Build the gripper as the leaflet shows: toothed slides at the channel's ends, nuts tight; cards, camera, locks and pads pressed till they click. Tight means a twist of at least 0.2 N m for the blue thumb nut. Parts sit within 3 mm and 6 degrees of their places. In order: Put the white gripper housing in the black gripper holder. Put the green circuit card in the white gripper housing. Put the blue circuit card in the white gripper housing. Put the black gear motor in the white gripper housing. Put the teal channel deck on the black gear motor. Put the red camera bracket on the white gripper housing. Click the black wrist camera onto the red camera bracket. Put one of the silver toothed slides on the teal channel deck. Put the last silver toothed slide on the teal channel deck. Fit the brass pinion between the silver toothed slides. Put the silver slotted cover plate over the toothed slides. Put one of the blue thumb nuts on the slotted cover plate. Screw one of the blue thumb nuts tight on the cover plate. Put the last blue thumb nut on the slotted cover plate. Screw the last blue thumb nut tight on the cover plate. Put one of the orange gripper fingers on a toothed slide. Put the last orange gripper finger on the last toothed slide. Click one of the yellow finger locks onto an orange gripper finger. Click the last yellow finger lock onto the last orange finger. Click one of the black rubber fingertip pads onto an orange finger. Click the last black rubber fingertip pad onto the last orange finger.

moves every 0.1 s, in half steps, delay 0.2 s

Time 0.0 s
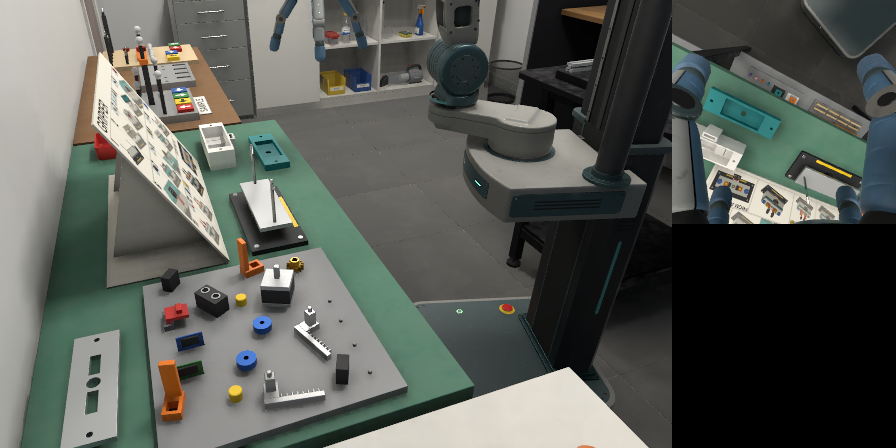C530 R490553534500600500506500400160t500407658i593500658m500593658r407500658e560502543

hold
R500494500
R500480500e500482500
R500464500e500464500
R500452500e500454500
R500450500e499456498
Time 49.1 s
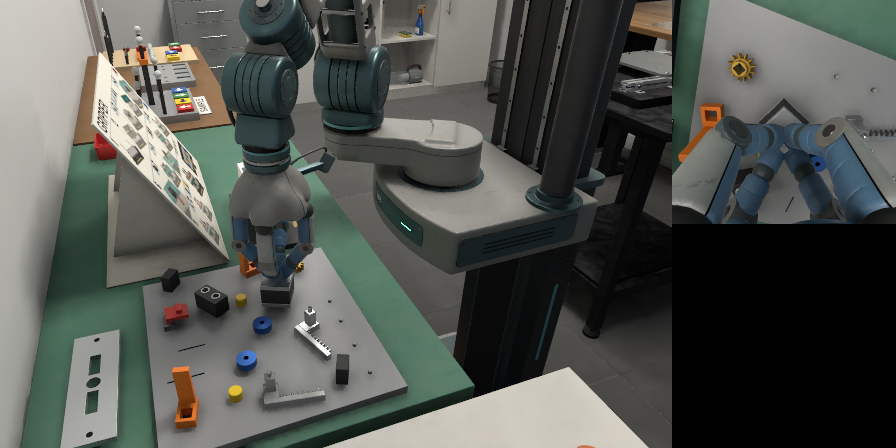C530 R477601399500600500491500400001t500490657i510500658m500511657r489500657e498493454

R498454511t500519488i470500478m500472480r528500480
R492434532t500521486i467500475m500468476r531500477
R489418555500496500500t500523484i464500471m500465473r534500473
R486412570500492500500t500524483i463500469m500464471r535500472
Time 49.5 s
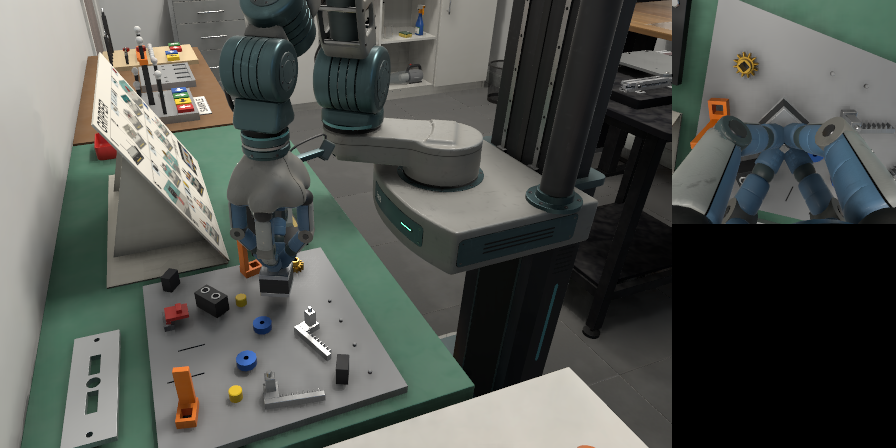C530 R477593400500600500491500400001t500490657i510500658m500511657r489500657e501491461

R484416582500488500500t500524484
R482426593502482499500
R479444605502476499500
R478462614502472499500
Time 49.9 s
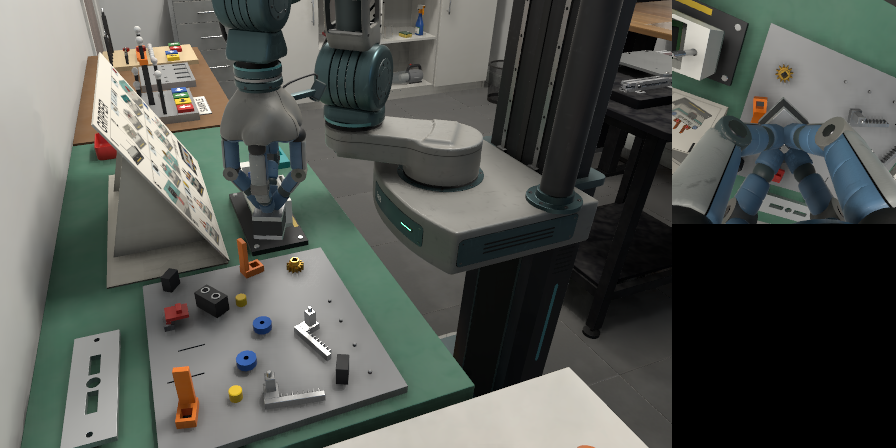C530 R474575415500600499498499400001t500491656i510500658m500511657r490500657e508489480

R478480618502472499500
R478496620504472499500
R478516614503474501500
R478538607503476501500
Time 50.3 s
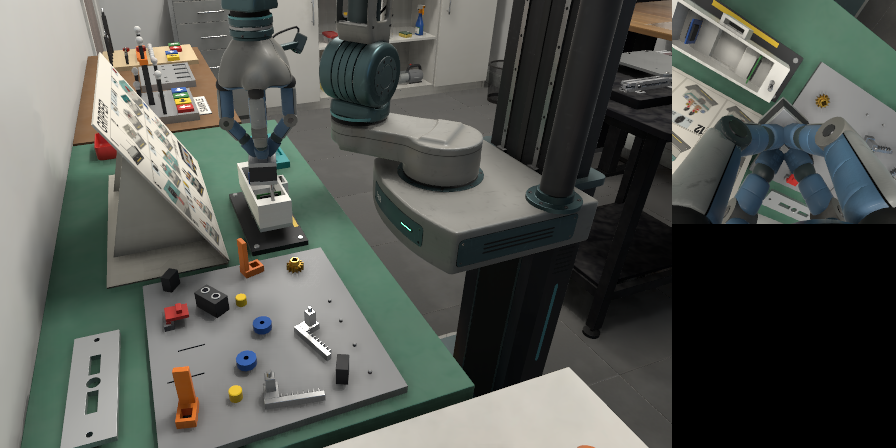C530 R470568439500600499517499402001t500491656i510500658m500511657r490500657e518490494

R485560584503480501500
R491574546502488499500
R497570516
R499552503
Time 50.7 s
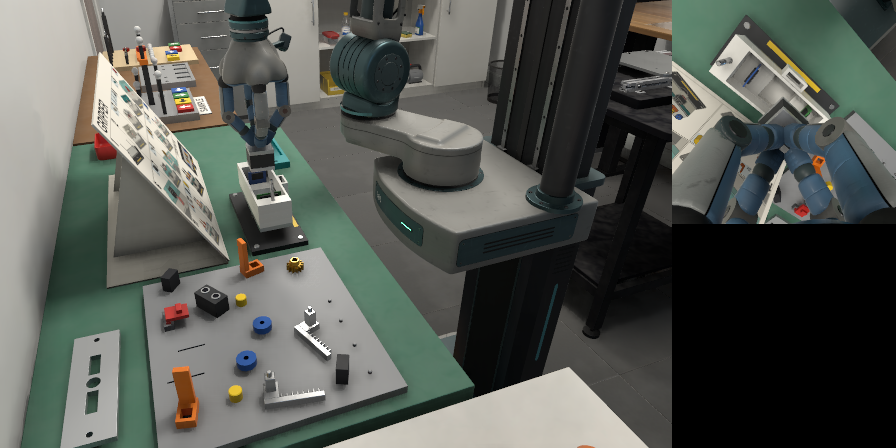C530 R466578459500600500533500406001t500491656i510500658m500511657r490500657e522490497

R500530500501500502500
R500512500
hold
hold
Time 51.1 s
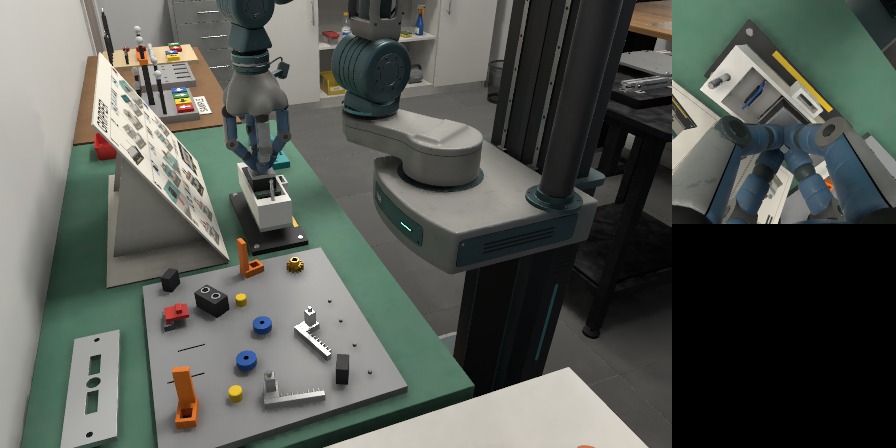C530 R466588460501600500534500406001t500491656i510500658m500511657r490500657e519489495

hold
R500502500
R500504500499500498500
R500504500
R500504500497500499500
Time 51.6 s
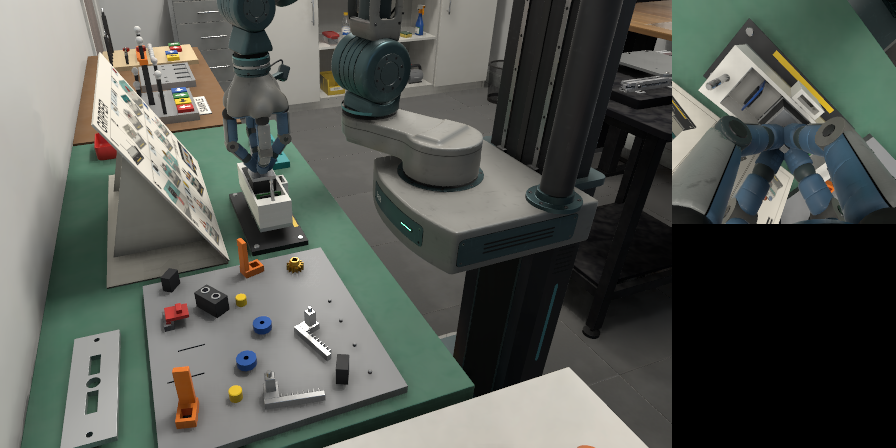C530 R466589460500600500534500406001t500491656i510500658m500511657r490500657e519489495

R500506500
R500508500t500523485
R500508500
R500508500
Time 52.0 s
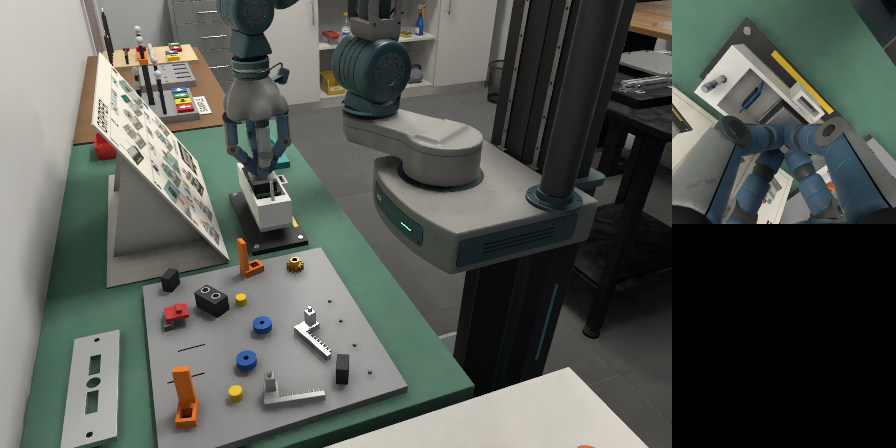C530 R466590460501600499534499406001t500491656i510500657m500511657r490500657e518489494

R500508500
R500508500
R500506500
R500506500
